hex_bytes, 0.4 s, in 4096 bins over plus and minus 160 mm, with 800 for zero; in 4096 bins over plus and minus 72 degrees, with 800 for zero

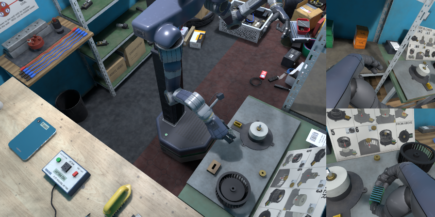R 202 1055 568, 54 82 16, 29 -1 -96, 33, tips 15 23 124, 25 70 125, 6 72 125, -10 43 56, -22 42 51. L 479 903 1053, -50 57 -65, -79 -1 61, 80, tips 15 1 125, 24 -94 125, 6 -94 125, -10 -40 66, -21 -39 59. Base. Camera 2060, -8 82 57, 99 10 0

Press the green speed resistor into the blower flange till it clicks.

96167F9709117FE67BD177FF81D7EC7FE7F47F38037ED7F38008008008008008008008008008008008002A8800800800800800800800800800800800800800800800800800800
